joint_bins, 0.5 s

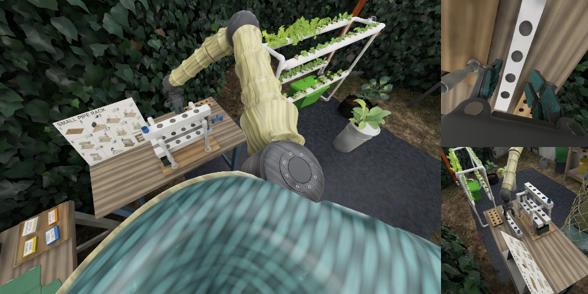R joints 108 50 35 85 -71 -53 -49, 772 -496 130, -1 0 -100, 94 -33 -1, 56. Torso joints 795. Base. Camera 82 -57 853, 34 -44 -83, -80 -60 -1

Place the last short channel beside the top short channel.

123 126 127 125 129 132 127 127 128 128 128 128
